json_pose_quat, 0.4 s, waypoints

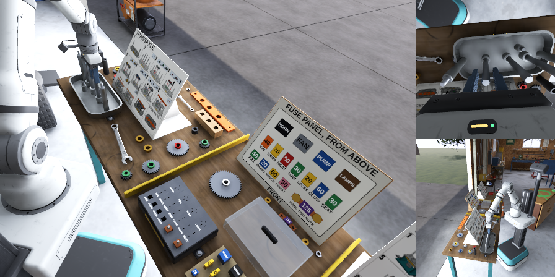R 577 90 137, -1 1 -100, 70 71 0, 31. Base. Camera -259 -441 774, 70 2 -71, 16 -98 13
{"arm": {"position": [0.577, 0.090, 0.137], "rotation": [0.007, -0.378, -0.926, -0.003], "gripper": 0.031}, "base": [0.000, 0.000, 0.000]}

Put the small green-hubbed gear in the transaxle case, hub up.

{"arm": {"position": [0.570, 0.079, 0.184], "rotation": [0.008, -0.386, -0.923, -0.003]}}
